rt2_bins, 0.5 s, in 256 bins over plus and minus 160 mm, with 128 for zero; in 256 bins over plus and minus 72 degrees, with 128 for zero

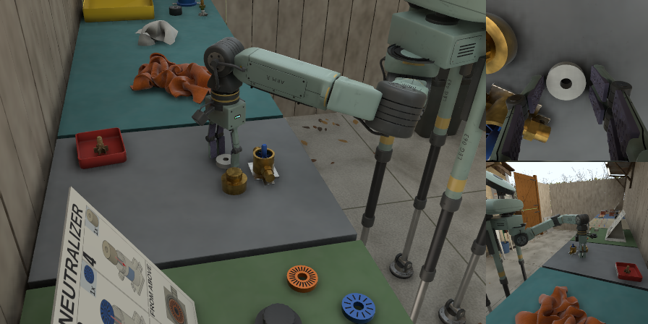R 723 -53 876, 0 0 -100, 24 -97 0, 56. Base. Camera 1134 805 1484, -39 -74 -55, -89 46 2

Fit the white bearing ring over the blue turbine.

0 128 128 126 128 128 128 166 128 128 128
